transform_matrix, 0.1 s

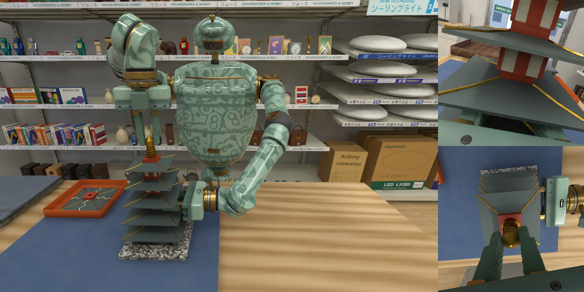R 609 -87 298, 0 0 -100, -23 97 0, 21. L 609 -82 133, 9 -100 0, -100 -9 0, 45. Base. Camera 1048 128 459, -93 -11 -36, -11 99 0
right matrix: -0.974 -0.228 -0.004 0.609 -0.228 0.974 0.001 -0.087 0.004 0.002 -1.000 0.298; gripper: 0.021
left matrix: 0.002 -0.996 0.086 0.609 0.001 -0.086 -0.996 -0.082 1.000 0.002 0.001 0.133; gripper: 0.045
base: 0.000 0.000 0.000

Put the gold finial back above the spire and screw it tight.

right matrix: -0.786 -0.618 -0.005 0.609 -0.618 0.786 -0.001 -0.086 0.004 0.003 -1.000 0.297; gripper: 0.036
left matrix: 0.002 -0.996 0.086 0.609 0.006 -0.086 -0.996 -0.082 1.000 0.003 0.006 0.134; gripper: 0.035
